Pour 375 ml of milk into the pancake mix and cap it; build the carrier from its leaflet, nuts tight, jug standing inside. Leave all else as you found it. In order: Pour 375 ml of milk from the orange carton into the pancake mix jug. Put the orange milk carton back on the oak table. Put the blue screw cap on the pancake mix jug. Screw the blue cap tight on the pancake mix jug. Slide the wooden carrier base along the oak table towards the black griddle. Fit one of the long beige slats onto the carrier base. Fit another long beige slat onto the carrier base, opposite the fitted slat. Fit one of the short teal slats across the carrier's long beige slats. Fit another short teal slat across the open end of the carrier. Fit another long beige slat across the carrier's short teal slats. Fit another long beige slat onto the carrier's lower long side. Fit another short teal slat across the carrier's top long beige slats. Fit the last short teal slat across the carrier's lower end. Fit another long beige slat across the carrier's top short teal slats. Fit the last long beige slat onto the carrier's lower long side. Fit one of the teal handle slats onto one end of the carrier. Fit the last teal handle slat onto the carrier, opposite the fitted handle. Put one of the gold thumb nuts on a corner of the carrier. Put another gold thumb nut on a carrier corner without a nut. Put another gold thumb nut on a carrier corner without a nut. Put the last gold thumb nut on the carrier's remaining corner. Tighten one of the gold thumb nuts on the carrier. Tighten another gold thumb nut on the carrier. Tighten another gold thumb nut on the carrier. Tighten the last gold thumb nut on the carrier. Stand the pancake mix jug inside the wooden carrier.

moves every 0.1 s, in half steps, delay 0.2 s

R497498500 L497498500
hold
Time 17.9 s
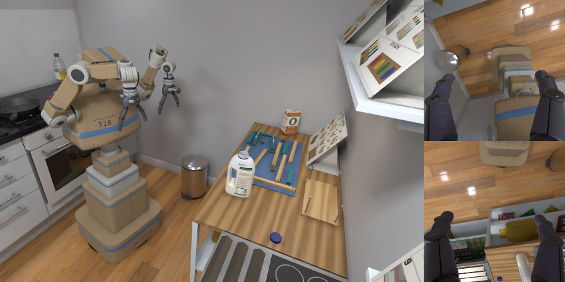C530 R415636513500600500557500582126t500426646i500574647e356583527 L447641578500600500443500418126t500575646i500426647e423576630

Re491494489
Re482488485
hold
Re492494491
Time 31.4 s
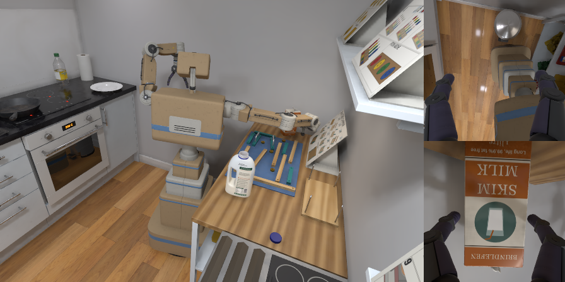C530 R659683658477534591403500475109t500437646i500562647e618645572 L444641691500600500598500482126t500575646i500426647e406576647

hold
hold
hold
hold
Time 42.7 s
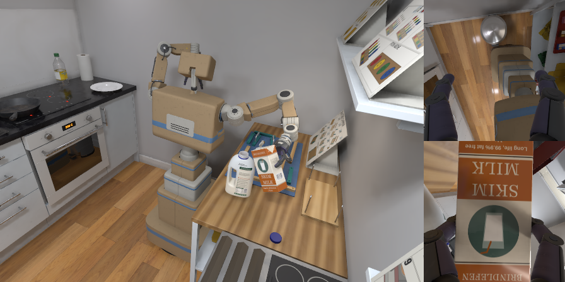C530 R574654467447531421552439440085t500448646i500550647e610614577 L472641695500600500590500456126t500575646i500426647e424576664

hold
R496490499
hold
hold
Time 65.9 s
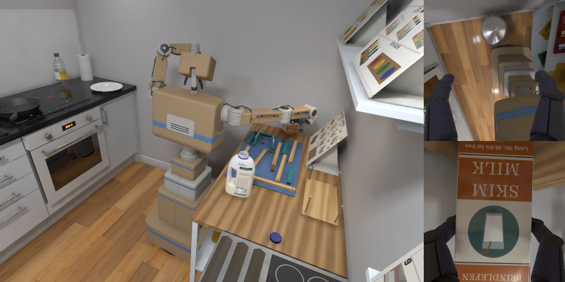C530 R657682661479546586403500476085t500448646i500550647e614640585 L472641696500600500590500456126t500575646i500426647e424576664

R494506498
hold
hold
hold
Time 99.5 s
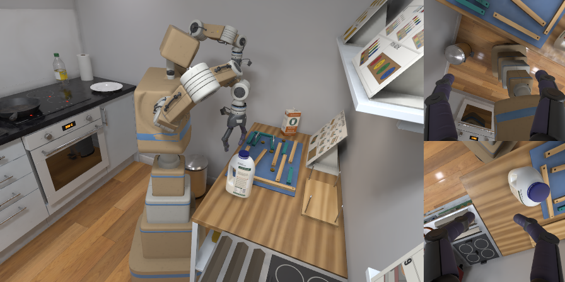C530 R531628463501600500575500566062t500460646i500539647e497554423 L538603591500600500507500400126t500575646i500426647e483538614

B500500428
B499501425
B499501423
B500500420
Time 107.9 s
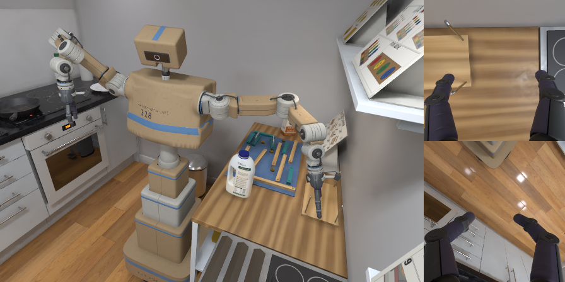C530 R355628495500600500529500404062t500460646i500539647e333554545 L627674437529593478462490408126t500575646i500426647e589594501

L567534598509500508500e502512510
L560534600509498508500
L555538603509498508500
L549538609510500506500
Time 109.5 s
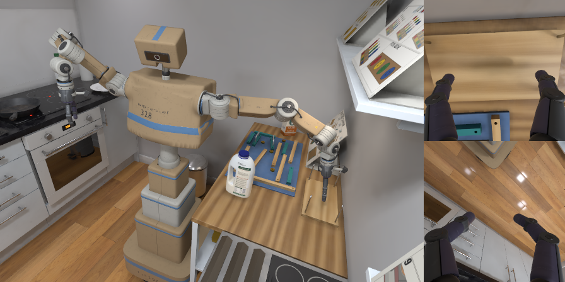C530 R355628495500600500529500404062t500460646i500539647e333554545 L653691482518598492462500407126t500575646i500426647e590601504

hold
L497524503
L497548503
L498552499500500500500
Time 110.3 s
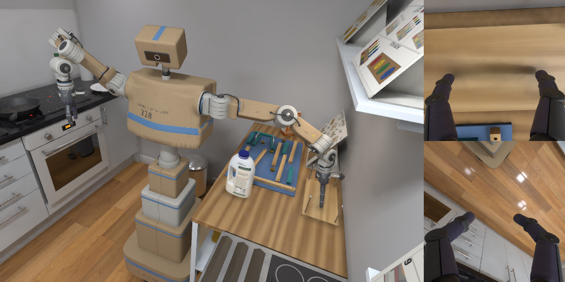C530 R355628495500600500529500404062t500460646i500539647e333554545 L653702482518598493463500407126t500575646i500426647e590607501

hold
hold
hold
hold
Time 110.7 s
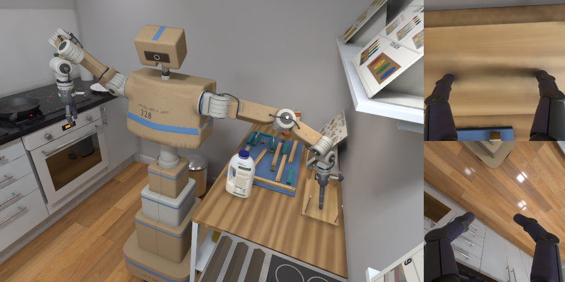C530 R354628495500600500529500404062t500460646i500539647e333554545 L653704481519598493463500407126t500575646i500426646e589612500

L493504505498500496500
L493506505496500492500
L493506505495500491500
L493508502496500492500
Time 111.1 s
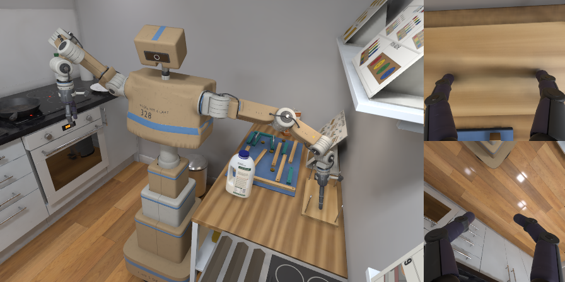C530 R354628495500600500529500404062t500460646i500539647e333554545 L653704482521597492463500407126t500575646i500426646e589612502

L490508497t500499501
L486508488i500501501
L478508479
L475508471i500503501
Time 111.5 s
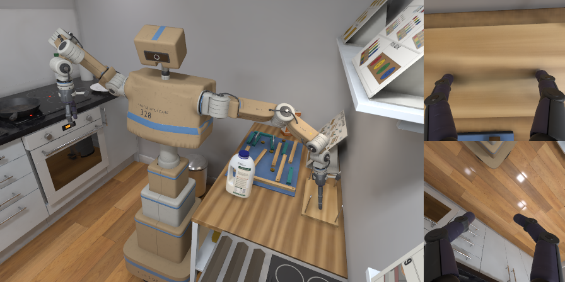C530 R354628495500600500529500404062t500460646i500539647e333554545 L652704481526596489463500407126t500574646i500425646e590610509

L473508467
L477508468t500503498i500505502e499508489
L485508477t500504498i500506503e498510490
L490508487i500506502e498506490
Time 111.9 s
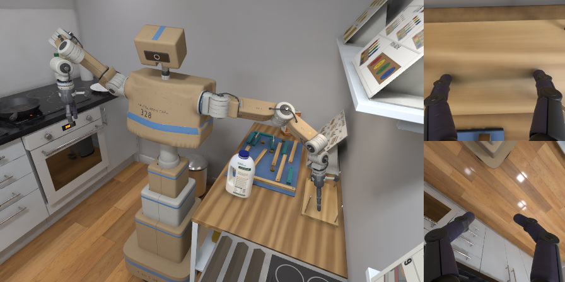C530 R354628495500600500529500404062t500460646i500539647e333554545 L649704477525596488464498407126t500572648i500423645e590609510

Lt500506498i500507503e500502487
Lt500506498i500508503
L494504492t500498499i500512502
L495486496t500489499i500516501
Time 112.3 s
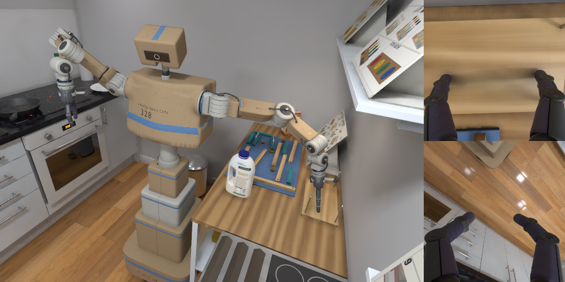C530 R354628495500600499529500404062t500460646i500539647e333554545 L648704476525596489463499407126t500573647i500422645e590610510

L496466499t500488500
L492456491t500489500i500513500
L483458473t500493500i500512500
L478472458t500495500i500512500
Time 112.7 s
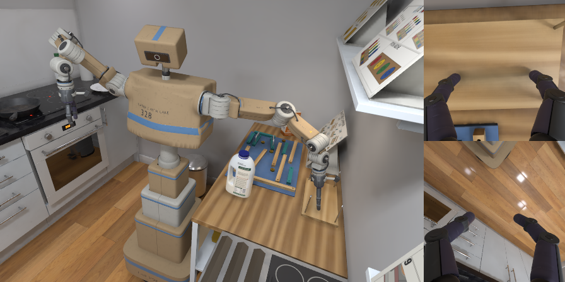C530 R355628495499600500529500404062t500460646i500539647e333554545 L647700475525596490463500407109t500563646i500438647e590608510

L474480450t500495500i500513500
L472484446t500495500i500512500
L473484448t500493500i500512500
L470484449t500492500i500512500
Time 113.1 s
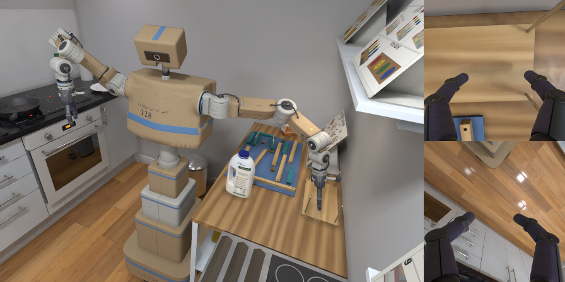C530 R355628495500600500529500404062t500460646i500539647e333554545 L643695466525596490463500407087t500556646i500452646e590604508

L469484453t500491500i500512500e499504476
L464486468t500491500i500512500
L459490481t500492500i500512500
L459494499t500492500i500512500
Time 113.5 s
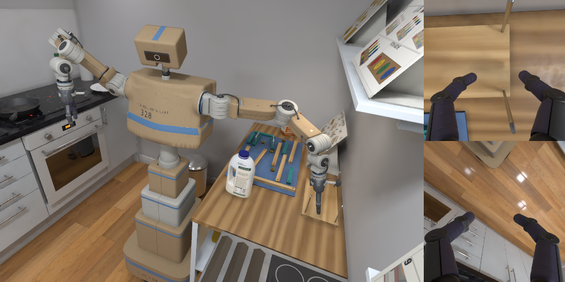C530 R355628495500600500529500404062t500460646i500539647e333554545 L637693455525596490463500407064t500546646i500465647e590604503

L461498509t500489500i500505500
L463500516t500488500i500505500
L466500516t500488500
L477498512t500494500i500501500
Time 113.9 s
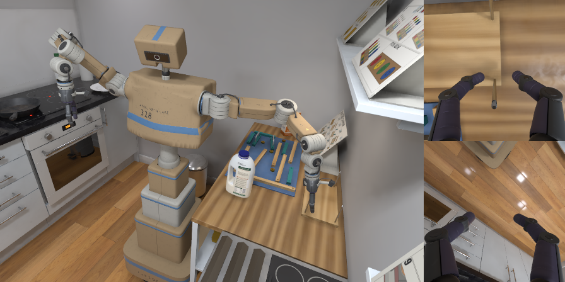C530 R355628495500600500529500404062t500460646i500539647e333554545 L629692455526596490463500407042t500535646i500476647e590603506

Lt500487496i500521493
Lt500495500i500501500
Lt500490497i500514495
Lt500499502i500499503
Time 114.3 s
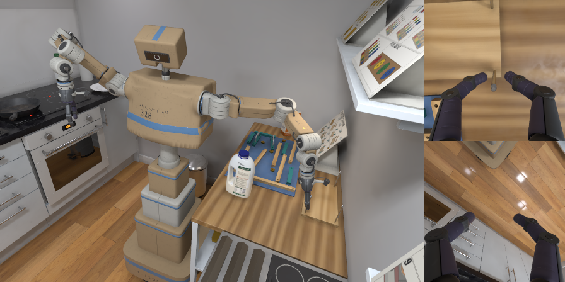C530 R355628495500600500529500404062t500460646i500539647e333554545 L625693456525596490463500407019t500522645i500486644e590603509

Lt500498501i500500502
L502498501t500499502i500495503
Lt500496501i500495501
Lt500495500
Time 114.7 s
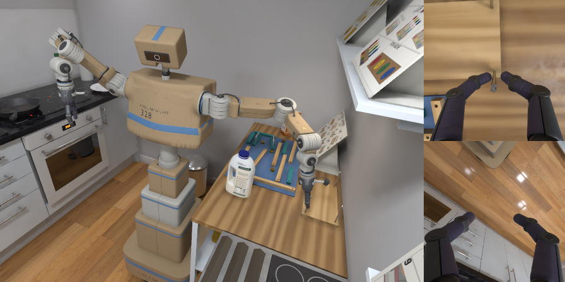C530 R355628495500600500529500404062t500460646i500539647e333554545 L625693456525596490463500407014t500518646i500487646e590603509

L497496503t500495500i500498500
Lt500494500
Lt500495500
Lt500495500
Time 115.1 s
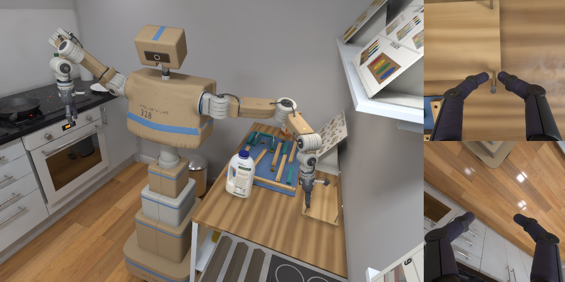C530 R355628495500600500529500404062t500460646i500539647e333554545 L625693456525596490463500407012t500512646i500483646e590603509

Lt500498499i500503499
Lt500491495i500514495
Lt500484491i500525489
Lt500478487i500530483
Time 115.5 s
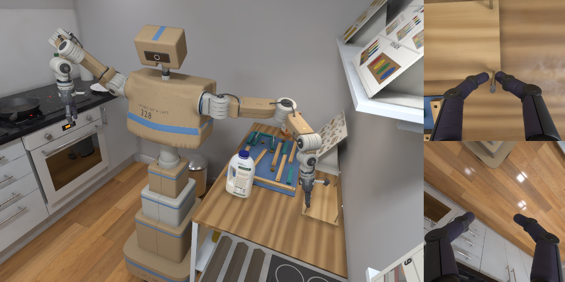C530 R355628495500600500529500404062t500460646i500539647e333554545 L625693456525596490463500407008t500509646i500485646e590603509

Li500526485
Lt500479488i500526485
hold
Lt500484491i500523487
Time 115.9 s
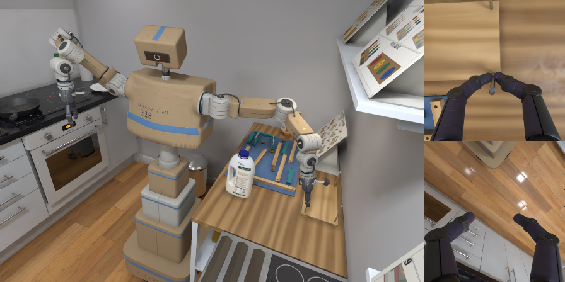C530 R355628495500600500529500404062t500460646i500539647e333554545 L625693456525596490463500407000t500504644i500493643e590603509

hold
Lt500502503i500498504
hold
Li500500503
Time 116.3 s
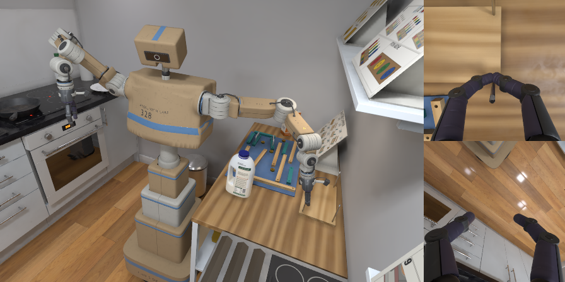C530 R355628495500600500529500404062t500460646i500539647e333554545 L625693456525596490463500407000t500503644i500493643e590603509

L499496502500496500500i500504500
L499496504500480500500t500494497i500509496
L499496504500462500500t500485492i500521489
L499496504500446500500
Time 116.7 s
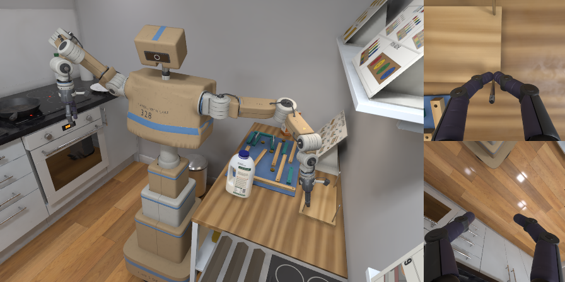C530 R355628495500600500529500404062t500460646i500539647e333554545 L625693456525596491465500406000t500506647i500492647e590603509

L500498503500436500500t500493497i500509496
L500498503500430500500t500498499i500503499
L497496503501432498500
L494494500501434498500i500503498e492498447
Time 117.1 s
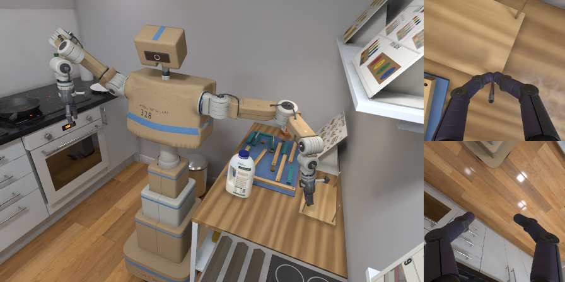C530 R355628495500600500529500404062t500460646i500539647e333554545 L625693457527596501504500400000t500505646i500493646e590604503

L491496498500436500500t500498498
L488498495500444500500
L482498490500454500500
L476496482500462500500
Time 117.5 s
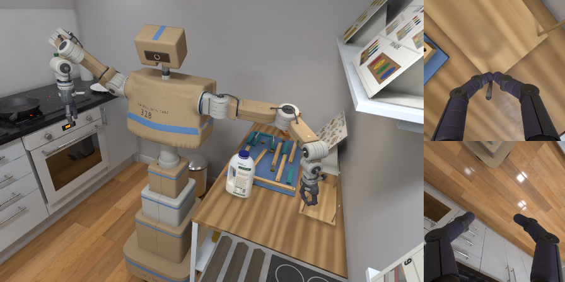C530 R355628495499600500529500404062t500460646i500539647e333554545 L625693457523596513549500413000t500505645i500492646e588604493

L472496477500470500500
L471496473500480500500
L469496474500490500500
L469496474500496500500
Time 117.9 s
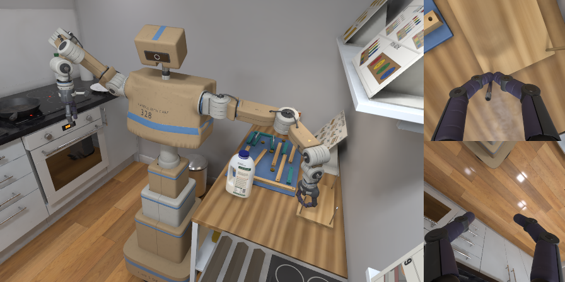C530 R355628495500600500529500404062t500460646i500539647e333554545 L620693453519596519569500428000t500506645i500492646e586605484

L471496476
L474496478
L480496483
L489496491
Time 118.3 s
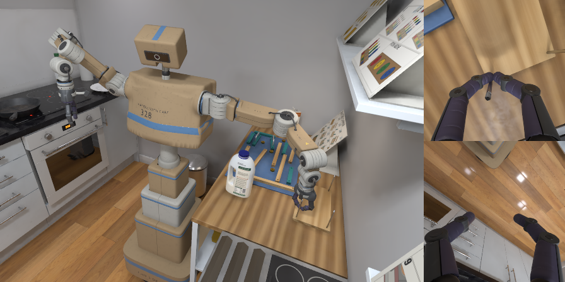C530 R355628495500600500529500404062t500460646i500539647e333554545 L615693448519596520572500430000t500506645i500492646e584606479

hold
hold
L508498512497496500500
L520498522496492502500t500507503i500494502
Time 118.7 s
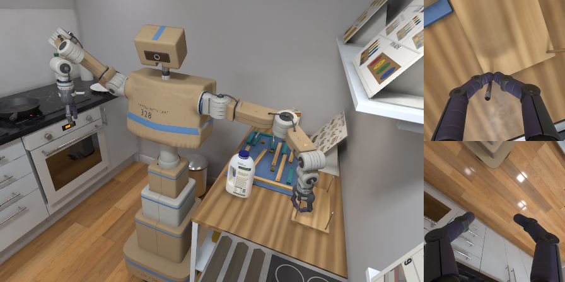C530 R355628495500600500529500404062t500460646i500539647e333554545 L613693446519596520571500430000t500505645i500492646e583606477

L533498535496486502500t500535508i500466507
L542498543496482502500t500557505i500440503
L550500550495480503500t500559498i500440498
L553500552493478505500
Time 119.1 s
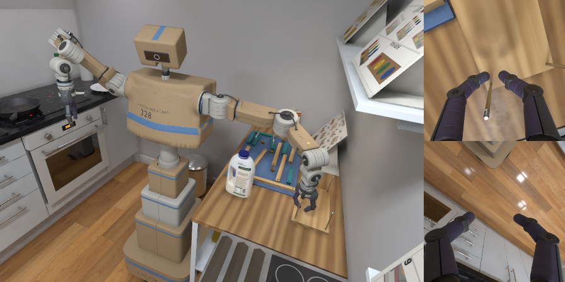C530 R355628495500600500529500404062t500460646i500539647e333554545 L618693451516597519576500435032t500525652i500476651e585605480

L555500556493478505500t500520494
L553500555493478505500
L550498550495480503500t500503498i500499499
L547498544494480500500t500499500
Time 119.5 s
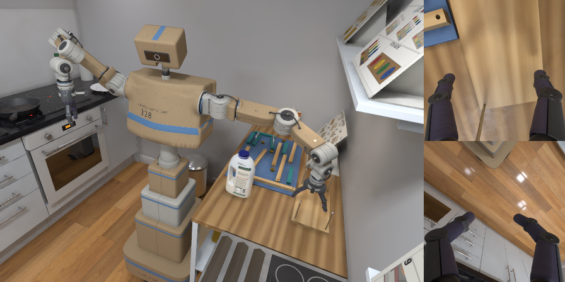C530 R355628495500600500529500404062t500460646i500539647e333554545 L629694461510598517585500448126t500575647i500426647e586605483

L537498536494484500500t500498500
L528498529496488502500
L516496518
hold
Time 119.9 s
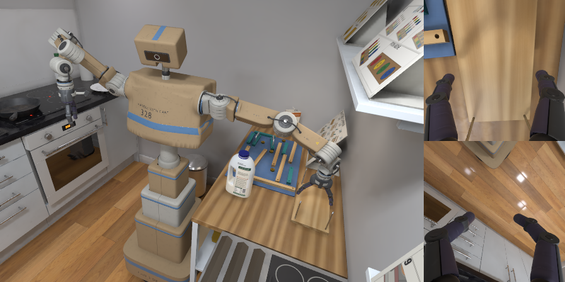C530 R355628495500600500529500404062t500460646i500539647e333554545 L638694469506599514591500460126t500575646i500426647e585608481

hold
hold
hold
hold
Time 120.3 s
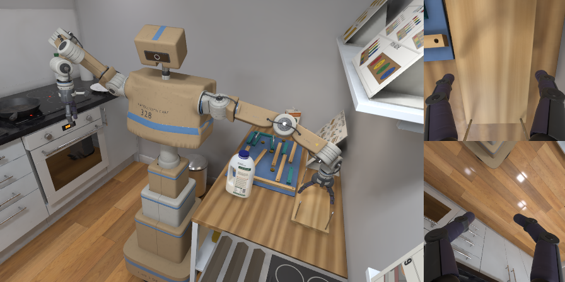C530 R355628495500600500529500404062t500460646i500539647e333554545 L639694470505599514592500461126t500574646i500426647e584609480

L499496504
hold
hold
L497496503
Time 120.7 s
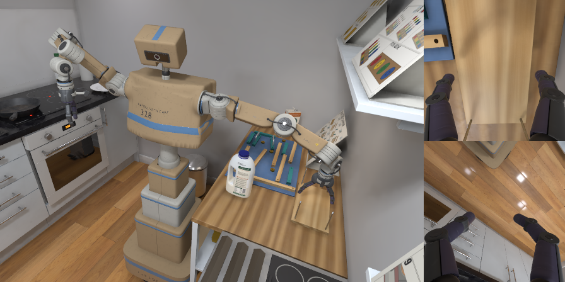C530 R355628495500600500529500404062t500460646i500539647e333554545 L639694471505599514592500461126t500574646i500426647e584609480

hold
hold
Lt500505498i500495498
Lt500514492i500486493
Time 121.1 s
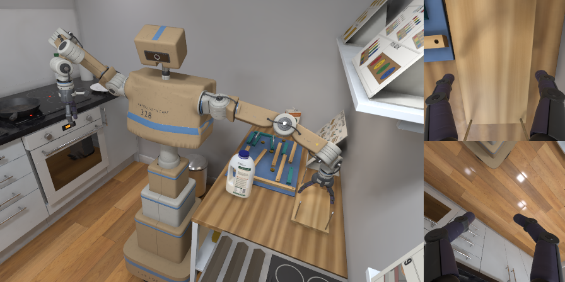C530 R355628495500600500529500404062t500460646i500539647e333554545 L639694471506599514592500461126t500574646i500426647e584609480

Lt500522485i500477486
Lt500522483i500477484
Lt500515487i500483487
hold
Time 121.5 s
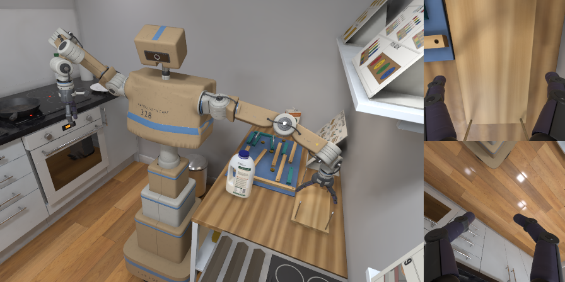C530 R355628495500600500529500404062t500460646i500539647e333554545 L639694471505599514592500461126t500591636i500410639e584609480

hold
hold
L497524503t500495504i500505503
L496550502t500496503i500507505
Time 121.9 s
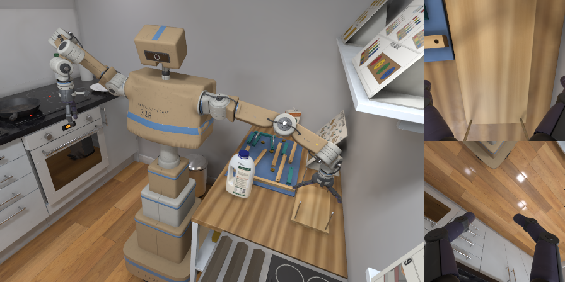C530 R355628495500600500529500404062t500460646i500539647e333554545 L639694471505599514592500461126t500602626i500398629e584609480

L496558502t500496504i500504503
L496548502t500494504i500509506
L497534503t500488507i500519510
L497522503t500499500i500499499
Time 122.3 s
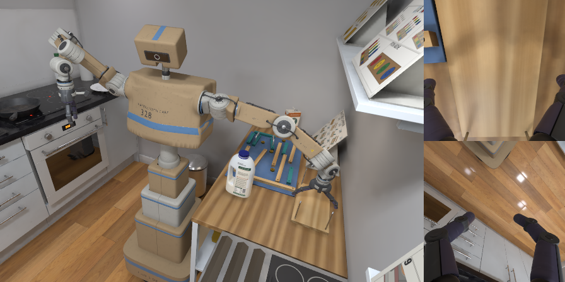C530 R355628495500600500529500404062t500460646i500539647e333554545 L639704471505599515592501461126t500597630i500404633e585610481

L499512502t500504498
L500508503i500489493
hold
Li500498499
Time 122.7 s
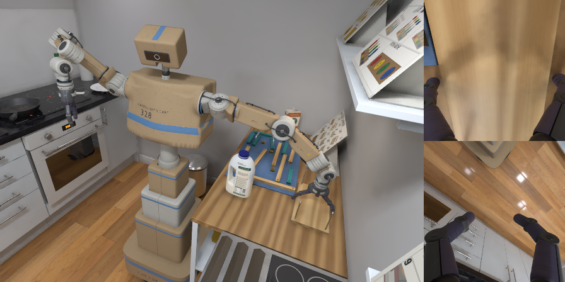C530 R355628495500600500529500404062t500460646i500539647e333554545 L639709471505599514592501461126t500595632i500406634e584611480

hold
hold
Lt500493505i500505502
Li500504502
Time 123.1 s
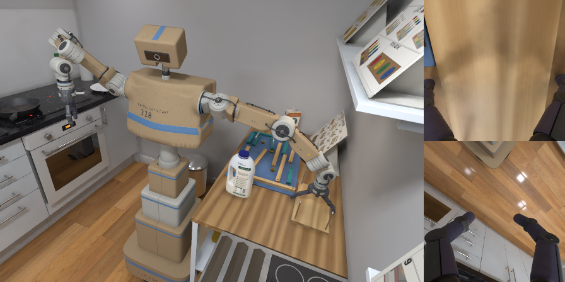C530 R355628495500600500529500404062t500460646i500539647e333554545 L639709471505599514592501461126t500597631i500403632e584612480

L499496502t500493505i500504502
Lt500495504i500505504
hold
Lt500496503
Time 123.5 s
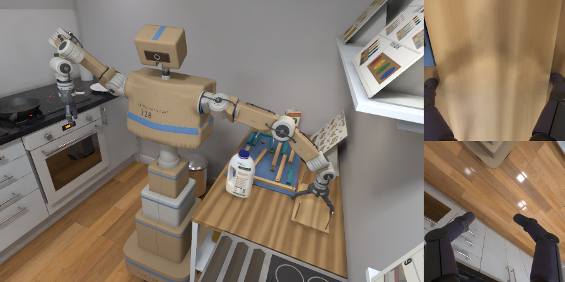C530 R355628495500600500529500404062t500460646i500539647e333554545 L639709471505599514592500461126t500590636i500407634e584612480

Lt500501499i500507505
Lt500493503i500513506
L496496502t500479509i500534512
Lt500464512i500554512
